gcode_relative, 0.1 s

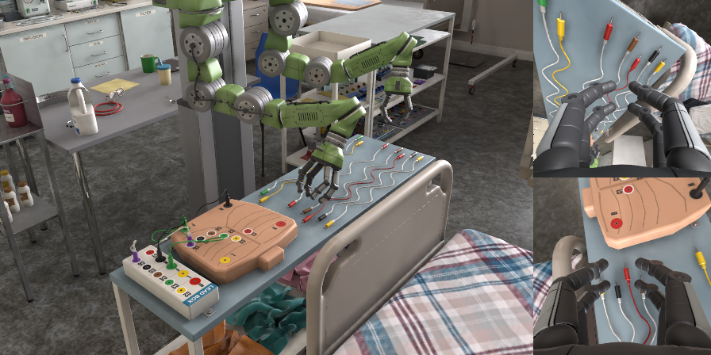R 523 -225 89, -5 -60 -80, -98 18 -7, 37, tips 18 -27 147, 18 27 147, -18 27 147, -18 -27 147. L 480 285 133, 14 -31 -94, 90 43 -1, 17, tips 18 16 147, 18 -16 146, -18 -17 147, -18 17 147. Base. Camera 1333 -1252 855, -61 63 -48, 73 68 -3

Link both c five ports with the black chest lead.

T1 G91 G1 X5.5 Y9.1 Z-6.1 A-6.8 B1.8 C1.3 S36.8
T2 G91 G1 X0.0 Y0.0 Z0.0 A0.0 B0.0 C0.0 S16.3
